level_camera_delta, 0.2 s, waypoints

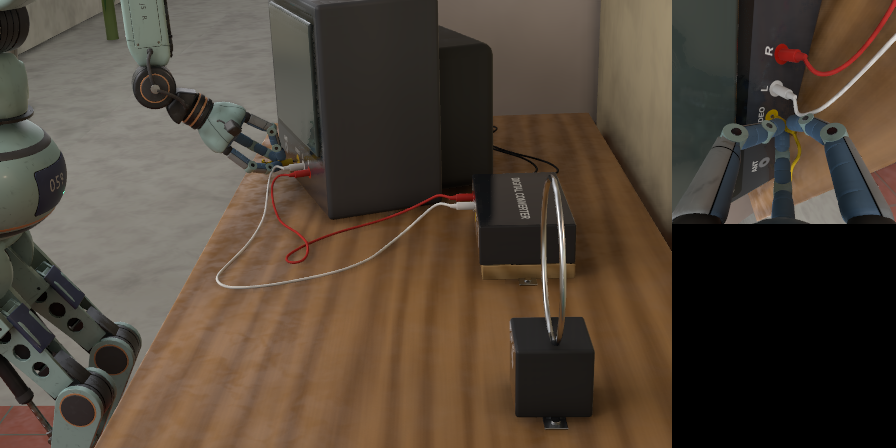R -136 509 1695, 78 61 15, -63 76 16, 5, tips 0 -8 144, 11 6 147, -10 3 146. Base. Camera 569, -2 35 94, 100 6 0

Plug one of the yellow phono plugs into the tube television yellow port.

R504500498528500508495t500501500i491496496m508498497 B500500500
